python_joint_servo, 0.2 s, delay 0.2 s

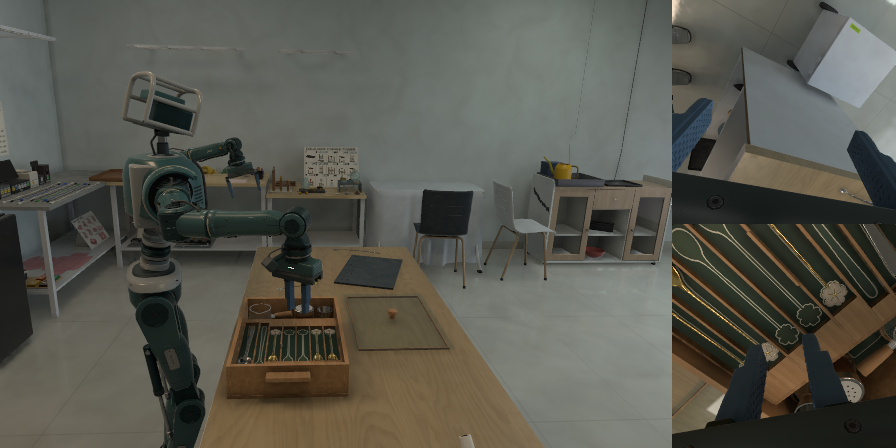R joints 98 94 -92 63 -91 95 -73, 299 -705 1095, 4 3 -100, -67 74 0, 30. L joints 75 90 -57 121 -82 91 122, 368 379 1164, 23 -11 -97, 97 1 23, 110. Torso joints 501. Base. Camera 7 -1730 1577, 34 91 -25, 94 -34 2
right.servo_j([1.712, 1.648, -1.599, 1.107, -1.583, 1.651, -1.271])
right.gripper.move(0.030)
left.servo_j([1.311, 1.576, -0.994, 2.120, -1.433, 1.589, 2.130])
left.gripper.move(0.110)
torso.move(0.501)
base.move(0.000, 0.000, 0.000)

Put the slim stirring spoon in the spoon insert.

right.servo_j([1.664, 1.550, -1.584, 1.185, -1.549, 1.533, -0.477])
right.gripper.move(0.055)
